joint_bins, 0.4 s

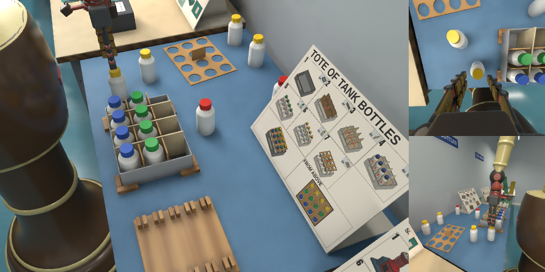R joints -10 -3 65 108 0 9 11, 348 57 160, 1 0 -100, -1 -100 0, 54. Torso joints 377. Base. Camera 322 -855 777, 22 63 -75, 94 -34 0

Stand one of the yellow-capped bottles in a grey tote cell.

130 141 135 117 127 119 127 46 128 128 128 128
